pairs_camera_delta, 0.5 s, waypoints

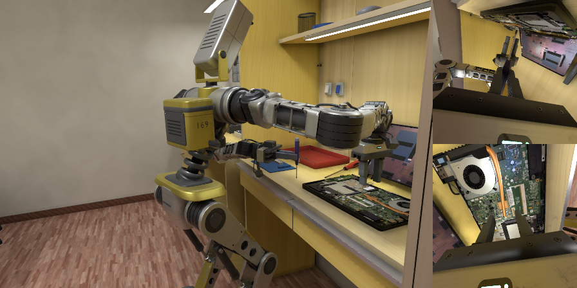R 472 109 864, 6 97 22, -95 12 -29, 42. L 273 42 977, 79 10 -61, 61 -21 76, 13. Base. Camera 399, -5 -97 -22

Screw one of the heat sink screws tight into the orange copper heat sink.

R: position x=-35 y=-118 z=+20 rotation rx=-0.1 ry=+0.5 rz=+0.0 grip=-3 | L: position x=+87 y=-8 z=-18 rotation rx=-0.5 ry=-8.5 rz=-2.0 grip=-13
